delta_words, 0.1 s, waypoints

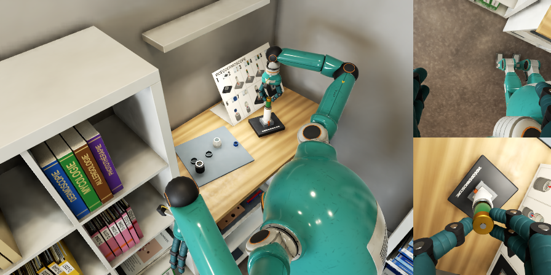R 244 932 1161, -1 100 -1, -89 0 45, 17, tips 0 -18 145, 12 17 146, -12 15 146. L -87 775 369, 0 100 1, 48 -1 88, 126, tips 0 75 145, 12 -74 147, -12 -74 147. Base. Camera 1120, -4 71 70, 100 6 0

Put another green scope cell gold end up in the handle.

R down 11 tipaway 1 close 14t500509497i500492498m500493498 L left 1 tipaway 0 B500500500
